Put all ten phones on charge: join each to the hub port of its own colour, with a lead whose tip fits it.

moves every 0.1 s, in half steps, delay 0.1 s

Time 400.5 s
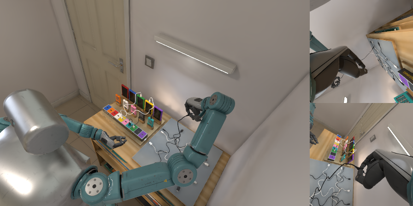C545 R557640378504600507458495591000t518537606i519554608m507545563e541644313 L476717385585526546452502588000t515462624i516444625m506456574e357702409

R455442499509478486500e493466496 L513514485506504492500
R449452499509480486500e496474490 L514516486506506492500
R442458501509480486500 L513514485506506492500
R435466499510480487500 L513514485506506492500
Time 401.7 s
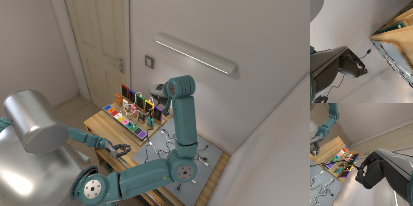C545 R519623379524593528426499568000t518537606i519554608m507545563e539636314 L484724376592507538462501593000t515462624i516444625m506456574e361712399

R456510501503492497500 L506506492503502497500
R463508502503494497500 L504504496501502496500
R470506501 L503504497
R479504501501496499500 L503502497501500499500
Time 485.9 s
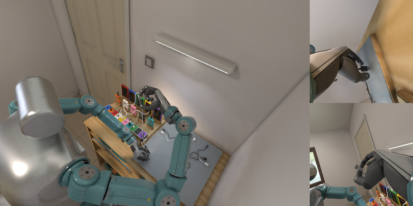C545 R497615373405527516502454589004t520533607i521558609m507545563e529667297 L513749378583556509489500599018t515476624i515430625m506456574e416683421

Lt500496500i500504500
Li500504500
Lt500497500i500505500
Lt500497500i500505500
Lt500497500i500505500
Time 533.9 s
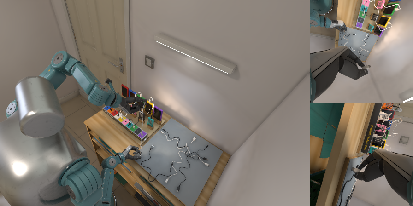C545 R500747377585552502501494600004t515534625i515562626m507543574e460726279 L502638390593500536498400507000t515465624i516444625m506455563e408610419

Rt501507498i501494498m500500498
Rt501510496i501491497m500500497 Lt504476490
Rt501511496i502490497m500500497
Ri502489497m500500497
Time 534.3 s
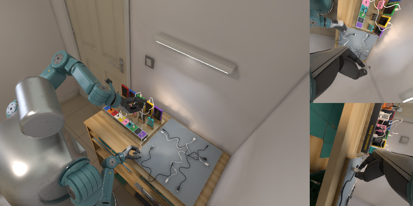C545 R500747377585552502501494600002t515535624i515562625m507543572e460726279 L502638390593500536498400507000t513465624i516445625m506455563e408610419

Rm500500497
Rm500500497 Lt506476490
Rt501511497m500500497
Rt501512496i501488496m500500497
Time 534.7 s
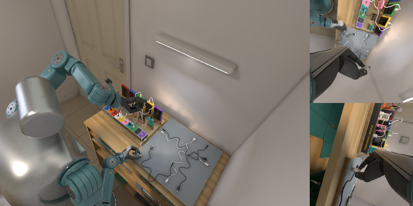C545 R500747377585552502501494600002t515535624i516561625m507544568e460726279 L502638390593500536498400507000t514465624i516445625m506455563e408610419

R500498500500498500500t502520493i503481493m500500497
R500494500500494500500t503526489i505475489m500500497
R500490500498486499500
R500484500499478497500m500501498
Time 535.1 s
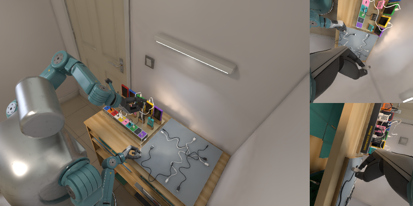C545 R500747377585552505498494600001t516536624i515561625m507544565e461725279 L502638390593500536498400507000t514465624i516445625m506455563e408610419

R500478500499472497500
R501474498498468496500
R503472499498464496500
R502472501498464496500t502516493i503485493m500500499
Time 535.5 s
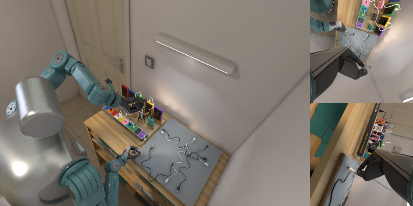C545 R500741377583550526473496596000t515544621i517552622m507545563e476719271 L502638390593500536498400507000t514465624i516445625m506455563e408610419

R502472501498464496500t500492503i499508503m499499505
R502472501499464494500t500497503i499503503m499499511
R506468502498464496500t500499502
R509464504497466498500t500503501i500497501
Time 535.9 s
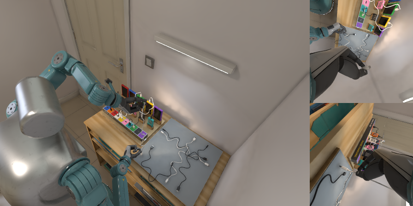C545 R500735378576548544451498587000t515540624i516557625m506543571e488712267 L502638390593500536498400507000t514465624i516445625m506455563e408610419

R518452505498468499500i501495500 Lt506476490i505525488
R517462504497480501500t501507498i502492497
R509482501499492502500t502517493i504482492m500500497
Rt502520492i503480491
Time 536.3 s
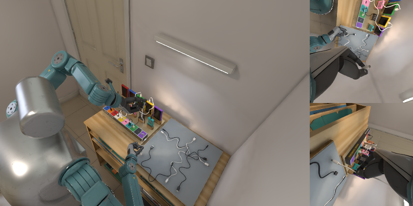C545 R503727380567548556436500577000t516544624i520553626m506544573e506696266 L502638390593500536498400507000t516465624i516444625m506455563e408610419

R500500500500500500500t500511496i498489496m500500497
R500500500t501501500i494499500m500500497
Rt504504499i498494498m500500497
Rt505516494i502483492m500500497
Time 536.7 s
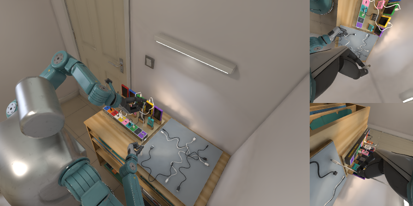C545 R503727380567548556436500577000t511544624i517553626m506544570e506696266 L502638390593500536498400507000t517465624i516444625m506455563e408610419

Rt506523490i504477488m500500497
Rt506514494i501485493m500500499
Rt505490501i497506500m500500502
Rt506469503i497530503
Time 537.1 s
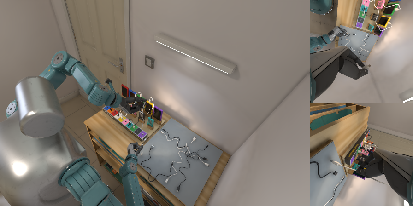C545 R503727380567548556436500577000t508549622i518546623m506544567e506696266 L502638390593500536498400507000t517465624i516444625m506455563e408610419

Rt505467503i497531503m500500506
Rt505475501i498525501m500500506
Rm500499504
Rm500500502
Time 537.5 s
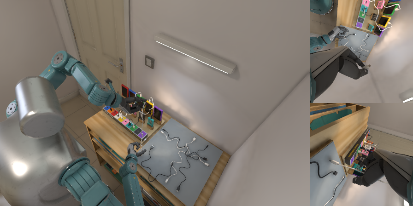C545 R503727380567548556436500577029t514516625i515577626m506544574e506696266 L502638390593500536498400507000t517465624i516444625m506455563e408610419

Rt500499500 Lt502476490
hold
hold
R498498499
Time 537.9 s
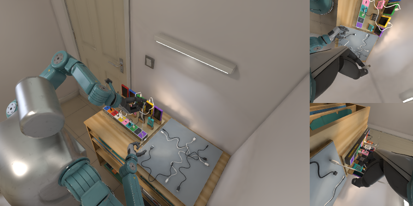C545 R503727380567548556436500577032t515514624i515579625m506543575e506696266 L502638390593500536498400507000t516465624i516444625m506455563e408610419

R493498496
R488498489499500502500
R484498484497500505500
R487504479492500509500
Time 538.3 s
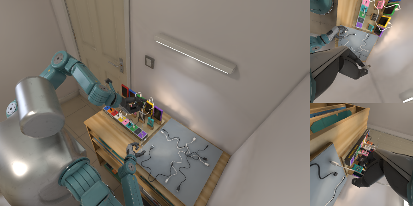C545 R501727378566549556436500577032t515514624i515579625m506544575e505696265 L502638390593500536498400507000t516465624i516444625m506455563e408610419

R492512476487498515500
R498520474482498519500
R501524474479498524500
R503524473479498524500
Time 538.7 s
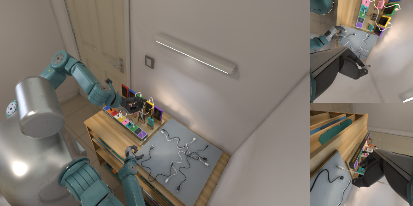C545 R499731372558565550435500576032t515514624i515579625m506544575e510688263 L502638390593500536498400507000t516465624i516444625m506455563e408610419

R504522476480498523500
R502518482486500517500
R502510489491500511500
R502506494494500506500
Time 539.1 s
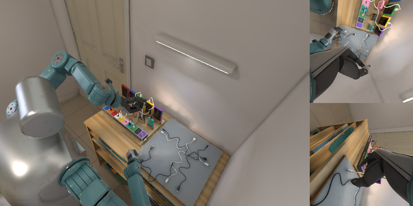C545 R499735368549576543435500576032t515514624i515579625m506544575e513682263 L502638390593500536498400507000t516465624i516444625m506455563e408610419

hold
hold
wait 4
L502496501500504500500
L502490501500508500500
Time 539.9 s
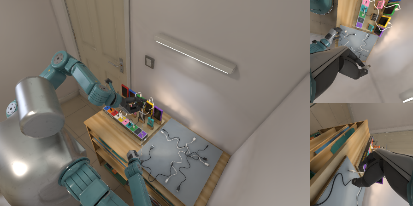C545 R499736367548578541435500576032t515514624i515579625m506544575e514681264 L502638390593500536498400507000t516465624i516444625m506455563e408610419

L503484502500516500500
L506482502500524500500
L509484504500530500500
L509488504500534500500t501476490i505526487
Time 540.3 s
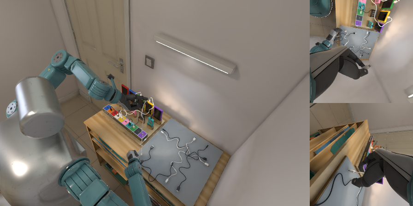C545 R499736368548578541434500576032t515514624i515579625m506544575e514681264 L504634389597501523499400507000t516465624i516444625m506455563e405612423

L511494502500536500500
L511498502500538500500
L512500503500538500500
L512500503500538500500
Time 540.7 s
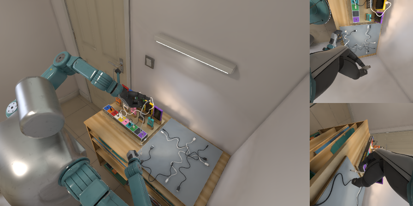C545 R499736367548578541434500576032t515514624i515579625m506544575e514681264 L506633389600501496501400507000t514465624i517444625m506455563e403618430

L513500502500536500500
L512502501501536498500t506477491
L510504499499532497500
L509508501498524499500
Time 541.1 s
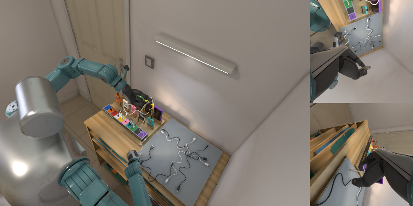C545 R499736367548578541435500576032t515514624i515579625m506544575e514681264 L508633388595500470503400507000t514465624i517444625m506455563e403626434

L506512502500516500500
L503516499502510501500e501508503
L501516498
L500516500500502500500
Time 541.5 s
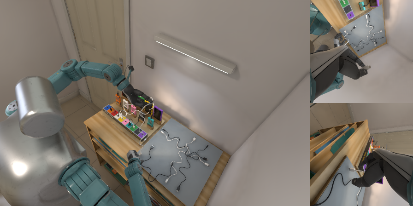C545 R499735368548578541435500576032t515514624i515579625m506544575e514681264 L509636388592501460503400506000t514465624i517444625m506455563e405631436

L500514500
L502508501
L500504500
hold
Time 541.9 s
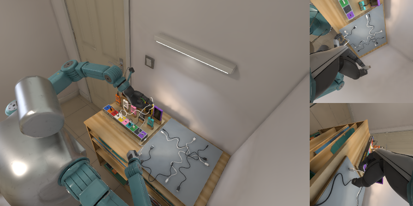C545 R499736368548578541435500576032t515514624i515579625m506544575e514681264 L509639388591500459503400506000t514465624i517444625m506455563e405633436

hold
hold
Lt506476490
hold
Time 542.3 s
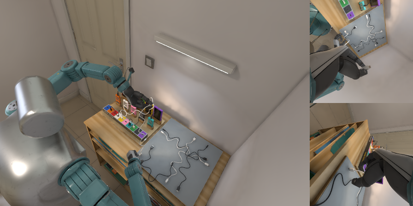C545 R499736368548578541435500576032t515514624i515579625m506544575e514681264 L509639388591501459503400506000t514465624i517444625m506455563e405633436

hold
hold
hold
L500498500
